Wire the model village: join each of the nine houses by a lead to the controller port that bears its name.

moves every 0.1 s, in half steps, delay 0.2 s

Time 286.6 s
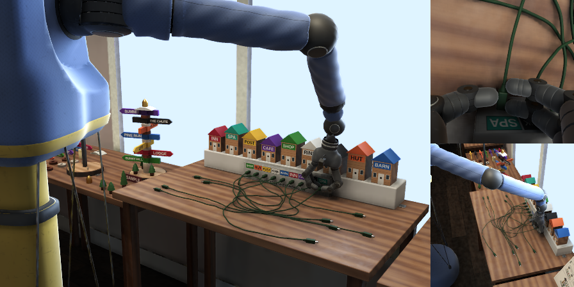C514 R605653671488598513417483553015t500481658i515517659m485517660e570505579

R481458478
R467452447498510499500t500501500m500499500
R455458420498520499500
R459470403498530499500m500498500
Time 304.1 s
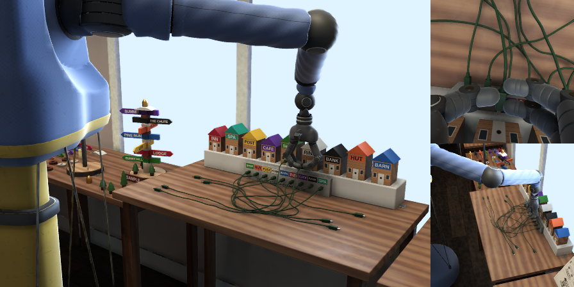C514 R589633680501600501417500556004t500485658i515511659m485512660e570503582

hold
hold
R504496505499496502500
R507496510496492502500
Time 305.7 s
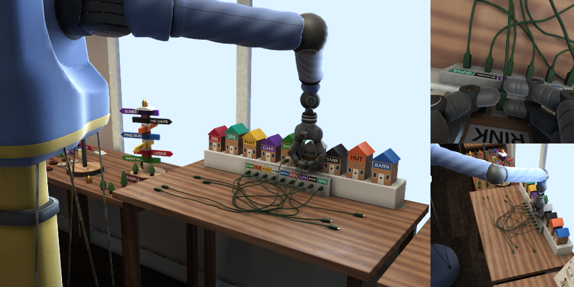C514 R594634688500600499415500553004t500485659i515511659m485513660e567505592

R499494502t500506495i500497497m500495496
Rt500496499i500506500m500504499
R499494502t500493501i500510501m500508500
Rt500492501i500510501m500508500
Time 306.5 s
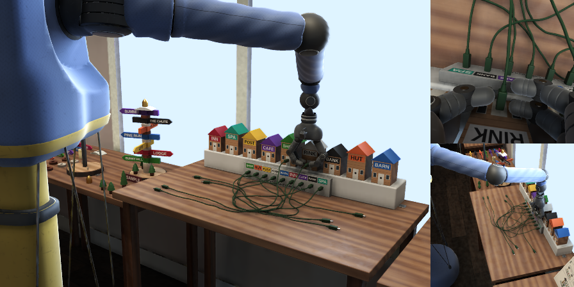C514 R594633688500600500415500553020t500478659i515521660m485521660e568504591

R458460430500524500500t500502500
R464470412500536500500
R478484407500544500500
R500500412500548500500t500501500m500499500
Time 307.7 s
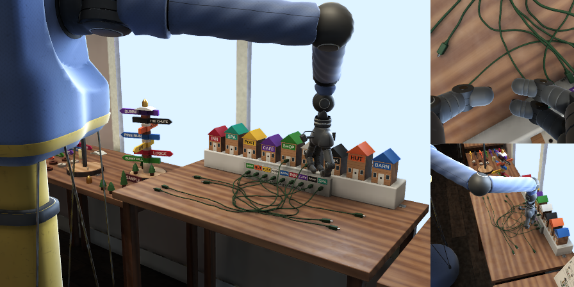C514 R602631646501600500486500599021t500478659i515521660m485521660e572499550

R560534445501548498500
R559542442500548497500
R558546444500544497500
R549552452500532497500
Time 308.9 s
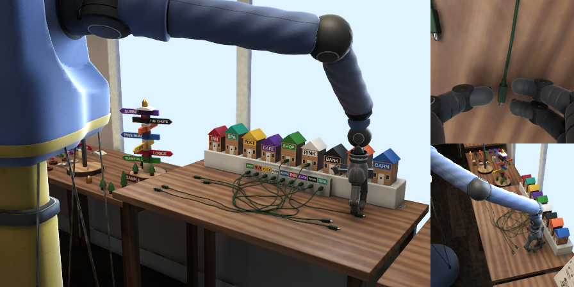C514 R626655625503600498543500590021t500478659i515521660m485521660e572506551

R498514503502506501500
R498518503
R498516499500502500500
R497512498
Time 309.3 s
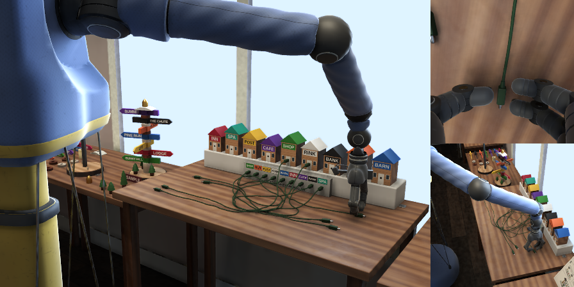C514 R626657625503600499545500589021t500478659i515521660m485521660e571508553

R497506498
hold
R498498499
hold
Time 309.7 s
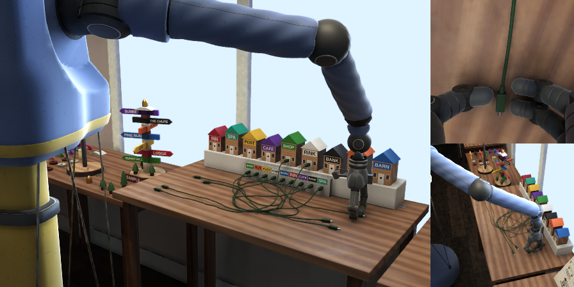C514 R626660625503600499545500589021t500478659i515521660m485521660e571509554

hold
R498496499t500504500i500497501m500496500
R498492499i500496501m500495500
Rt500504500i500495500m500495500
R497494498t500504500i500495500m500495500
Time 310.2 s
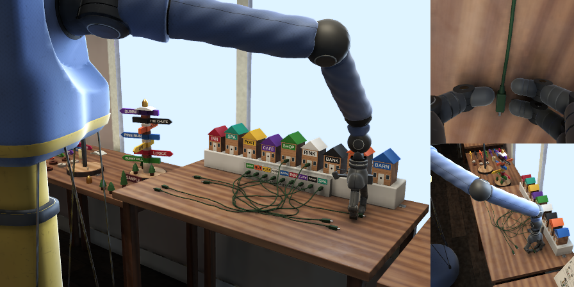C514 R626660625503600499545500589015t500481658i515519660m485518660e571509554

R497496498498500499500i500495500m500495500
Rt500503500i500495500m500495500
Rt500498500i500495500m500501500
Ri500495500m500501500
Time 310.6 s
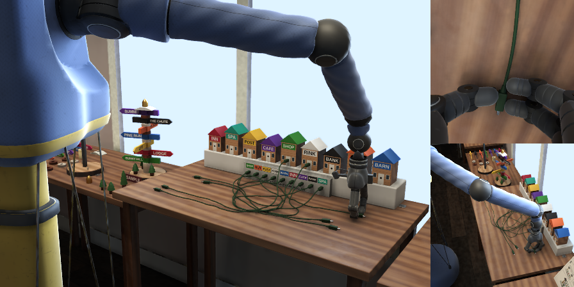C514 R626659625503600498545500589007t500484659i515513660m485513660e571509554

Ri500494499
Ri500498500
Rt500507497i500496497m500494497
R496492499t500514493i500491494m500489494
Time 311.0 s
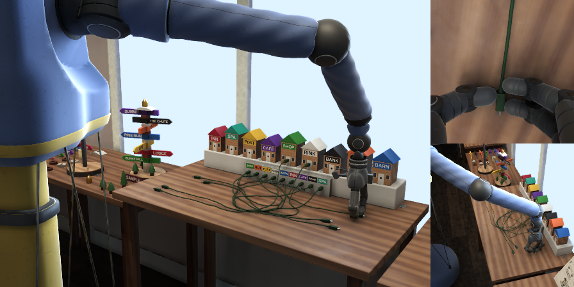C514 R626659625503600498545500589008t500481659i515509661m485514660e571509554

R490476503500496500500t500518490i500487492m500486492e501494506
R485456506501490498500e504484495
R480442510500474500500m500486493e501478488
R477438513500458500500t500516490e501478488
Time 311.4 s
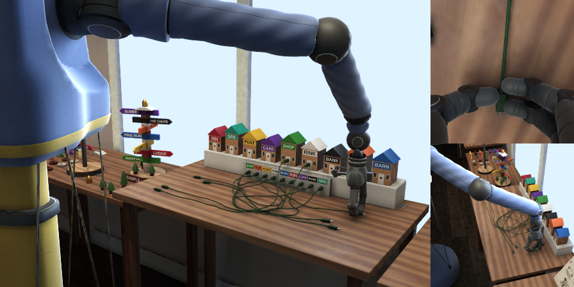C514 R625657626503600498543500590004t500484658i515508660m485513660e571508553

R479440514500448500500
R480442513499444502500i500487492
R483444512500442503500
R487446510500442503500
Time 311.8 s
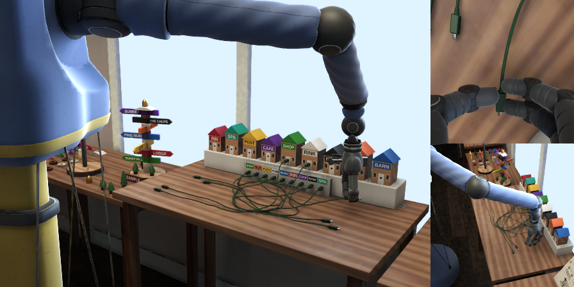C514 R620643629504600500508500600004t500484658i515508660m485513660e572500547

R494448511500442500500
R498452519500442500500
R501462531499442502500
R502478544499442502500
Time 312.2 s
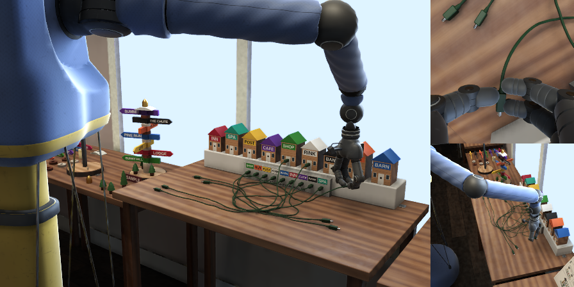C514 R619633632503600501465500594004t500484658i515508660m485513660e572497544

R505494552500442500500
R511502554498444499500e502510572
R517508551498452499500e500512576
R521506549500460500500e497512573
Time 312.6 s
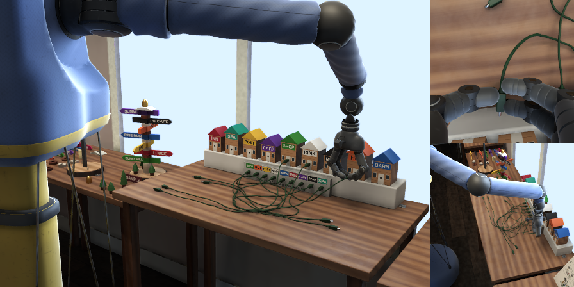C514 R621631642501600501429500570004t500484658i515508660m485513660e572498554

R522506537500478500500
R518502529501492498500
R509500515
R502496504
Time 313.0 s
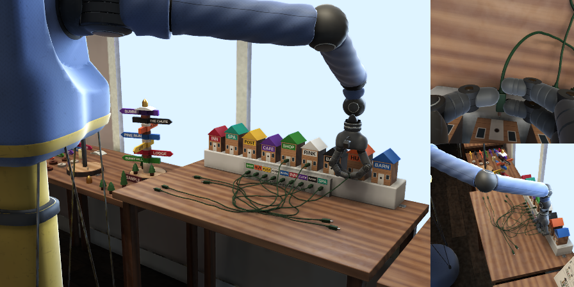C514 R626633651501600501417500556004t500484658i515508660m485513660e572500566

hold
hold
R502498504
R507500510498502499500
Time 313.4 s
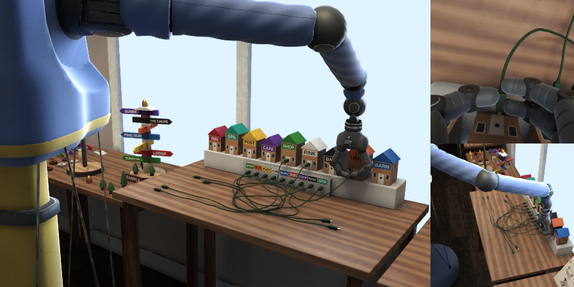C514 R627633652501600502417500556004t500484658i515508660m485513660e572500567

R509500515
R509498515
R509496512500500500500
R505496509
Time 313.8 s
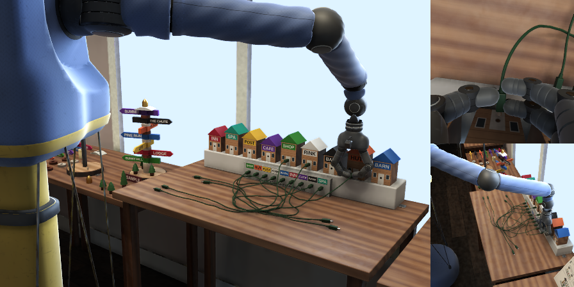C514 R629634655501600501417501556004t500484658i515508660m485513660e571501571

R505496509
R509494512
R511494516
R511496516
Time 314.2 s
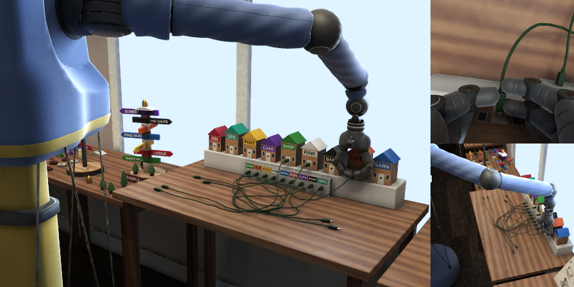C514 R631634657501600501417500556003t500485658i515508660m485513660e571502575

R509496515
hold
hold
R502498504t500516490m500485492
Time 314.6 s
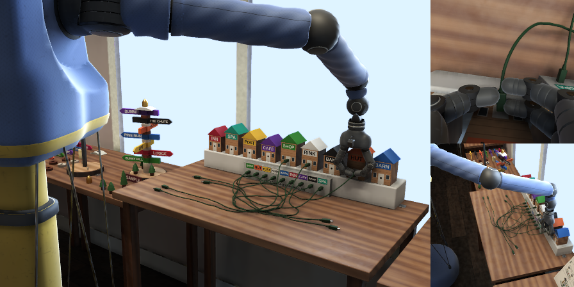C514 R631634658502600501417501556004t500485658i515508660m485513660e571503576

R497498500t500511493i500493495m500490494
Rt500501498i500504499m500500498
R497496500t500494500i500511500m500507499
Rt500493501i500512501m500508500
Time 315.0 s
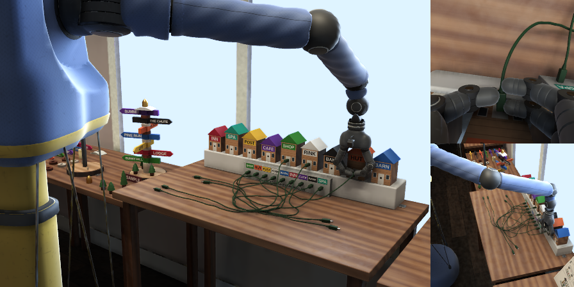C514 R631634658502600502417500556004t500485658i515509659m485514660e571502576

R496494499t500493501i500510501m500507500
R489476489t500497501i500504501m500504501
R480458477498502503500i500501500m500501500
R463452454499518502500t500501500m500499500
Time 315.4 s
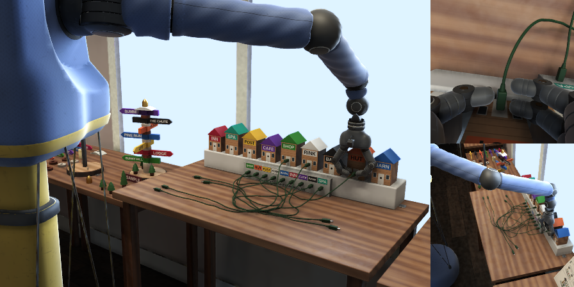C514 R631633657502600502417500556021t500477659i515521660m485521660e571501573

R444458435499534502500
R434472424500546500500
R432484425500552500500
R434494429499556502500
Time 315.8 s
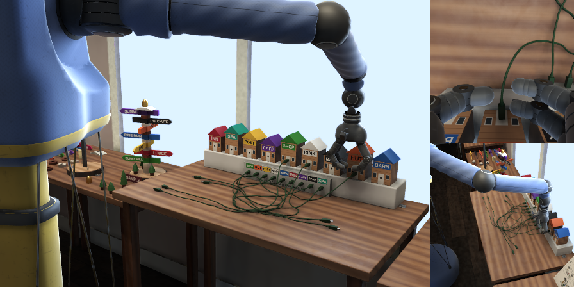C514 R621625645502600501431501573020t500478659i515521660m485521660e572497554

R438498432500556503500
R442508435502556501500
R446516433502556501500
R448532437499556502500
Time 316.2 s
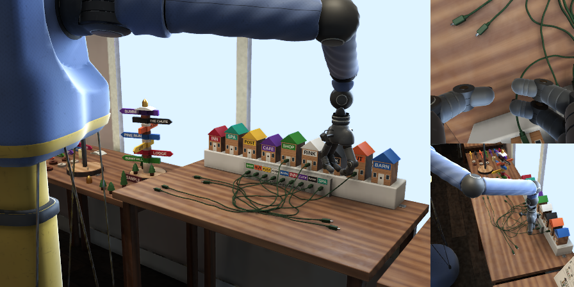C514 R608625631503600501466500594020t500478659i515521660m485521660e571494537

R454548442500556500500
R457566452500554500500
R463578456500552500500
R472580468502540501500
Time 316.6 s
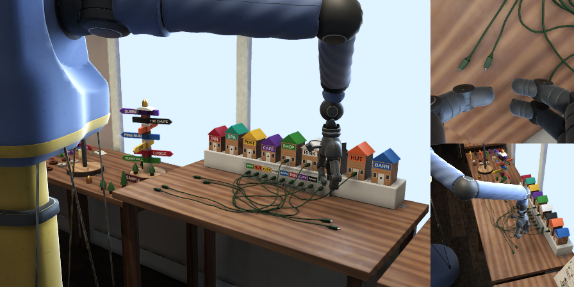C514 R599635619504600499507500600020t500478659i515521660m485521660e570494529

R480576477502528501500
R487558485500516500500
R492538494e505510524
R496518499
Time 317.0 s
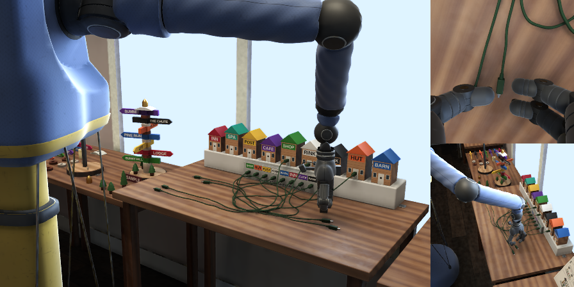C514 R594652613503600498530501595020t500478659i515521660m485521660e570498532

hold
hold
hold
R498504499
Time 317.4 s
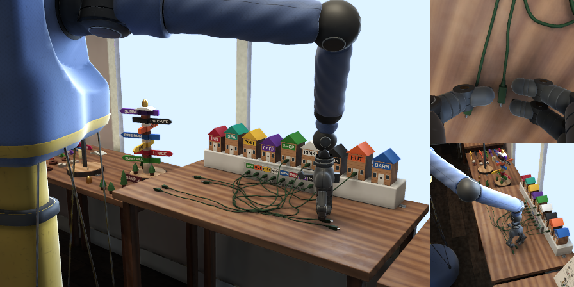C514 R594655613503600498530500595020t500478659i515521660m485521660e571498534

R500510500503500500500
R500514500
R498512499
R497510500500500500500
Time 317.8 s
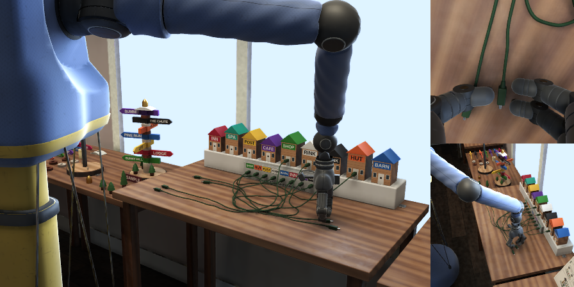C514 R594657613503600499530500595020t500478659i515521660m485521660e571499534

R498506499
R497502498
R497498498
hold
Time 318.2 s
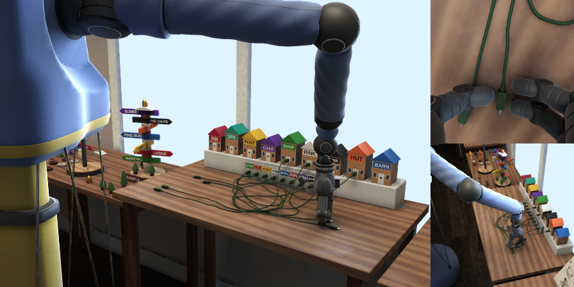C514 R594659614503600499530500595020t500478659i515521660m485521660e571499536

hold
hold
Rt500505500i500495500m500495500
R499498502498502499500
Ri500495500m500495500
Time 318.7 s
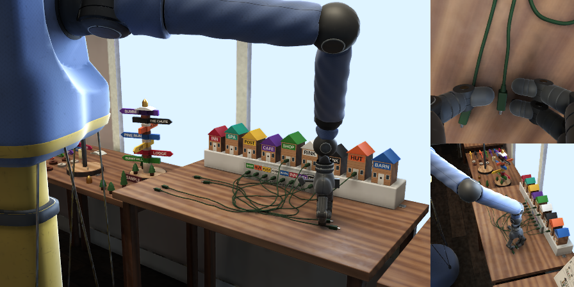C514 R594659613503600499530500595020t500478659i515521660m485520660e571499536

Rt500503500i500495500m500495500
Rt500503500i500495500m500495500
Rt500499500i500495500m500501500
Ri500495500m500501500
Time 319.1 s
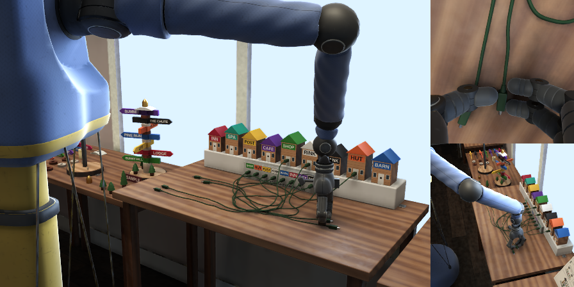C514 R595660614504600499531500595009t500484659i515514660m485515660e571500536

Rt500503498i500498499m500497499
Rt500510494i500494496m500491496
Rt500516491i500490493m500487493
Rt500516490i500488492m500486492
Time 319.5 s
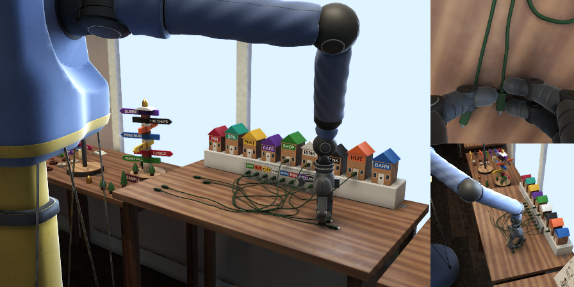C514 R595660614504600499531500595007t500484659i515511660m485514660e571500536

R498492499i500488493m500486493
R498472503
R498448509500498500500
R508426516500482500500t500516490m500486493
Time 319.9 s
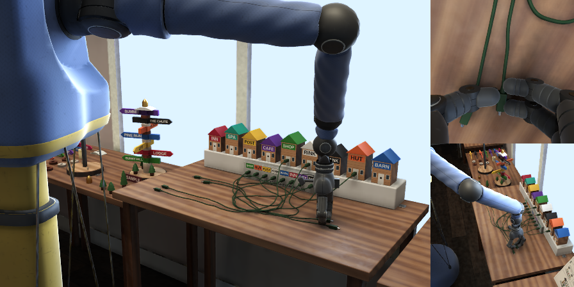C514 R595659614504600498531500595004t500485658i515510659m485513659e571499535

R520414523500464500500
R536414525499454502500
R545420527499448502500
R553430523500444500500
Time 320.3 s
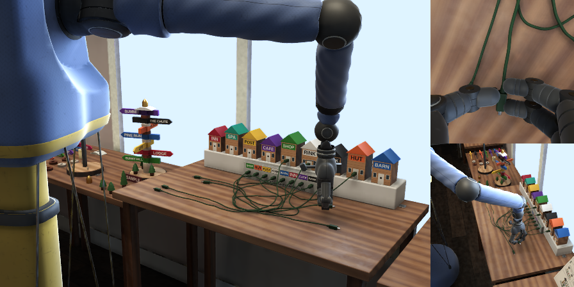C514 R598643618504600500514500599004t500485658i515510659m485513660e570495531

R557438521500444500500
R565448520500444500500
R571460516500444500500
R577474514498444499500
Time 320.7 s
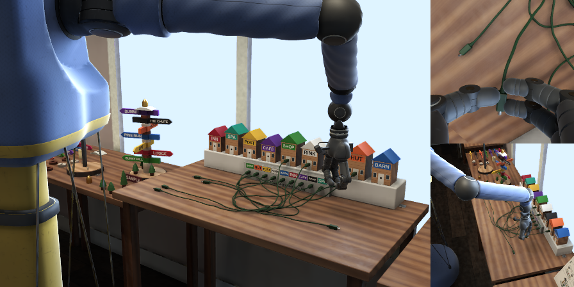C514 R610629623503600501473500596004t500485658i515510659m485513660e571494533

R582486515498444499500e510506563
R584506519498444499500
R585520527500448497500
R571530532500458497500
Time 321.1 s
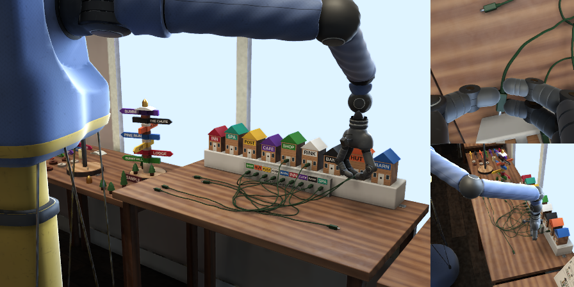C514 R627626627501600501436500577004t500485658i515510659m485513660e572495544

R559530538500470497500
R542520534500484497500
R526510528
R510502513
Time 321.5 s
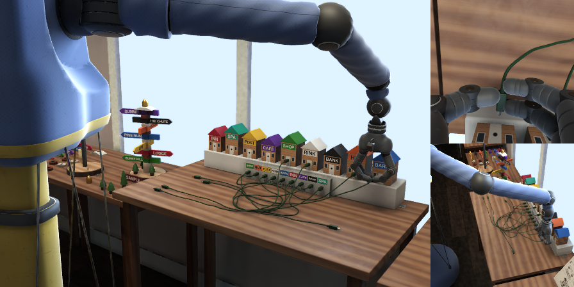C514 R643632634500600502417499556004t500485658i515510659m485513660e572500562

hold
hold
hold
hold
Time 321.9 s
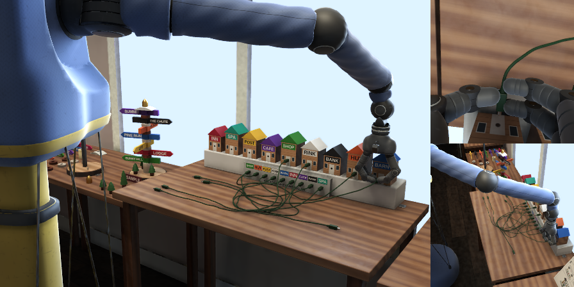C514 R645633637501600501417500556004t500485658i515510659m485513660e572501565

hold
hold
R497496498
hold
